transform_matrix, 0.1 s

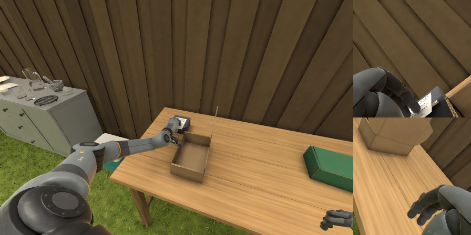R 458 -300 153, 3 4 -100, 70 71 5, 63, tips 17 7 124, 27 86 125, 6 86 125, -16 86 121. L 738 394 79, 67 13 -73, -71 -14 -69, 18, tips 17 -31 123, 25 -64 125, 6 -66 124, -14 -63 121. Base. Head 30 36. Camera 126 44 666, 70 41 -59, 51 -86 0
right matrix: -0.713 0.700 0.030 0.458 0.701 0.712 0.041 -0.300 0.007 0.050 -0.999 0.153; gripper: 0.063; thumb: 0.017 0.007 0.124; index: 0.027 0.086 0.125; middle: 0.006 0.086 0.125; ring: -0.016 0.086 0.121
left matrix: 0.192 -0.714 0.673 0.738 -0.981 -0.137 0.135 0.394 -0.004 -0.686 -0.727 0.079; gripper: 0.018; thumb: 0.017 -0.031 0.123; index: 0.025 -0.064 0.125; middle: 0.006 -0.066 0.124; ring: -0.014 -0.063 0.121
base: 0.000 0.000 0.000
head: 0.530 0.627

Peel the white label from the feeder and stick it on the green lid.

right matrix: -0.713 0.700 0.030 0.458 0.701 0.712 0.040 -0.300 0.007 0.050 -0.999 0.153; middle: 0.006 0.086 0.124
left matrix: 0.192 -0.714 0.673 0.735 -0.981 -0.137 0.134 0.394 -0.004 -0.686 -0.727 0.079; gripper: 0.012; thumb: 0.017 -0.032 0.123; index: 0.025 -0.060 0.125; middle: 0.006 -0.061 0.124; ring: -0.014 -0.058 0.121
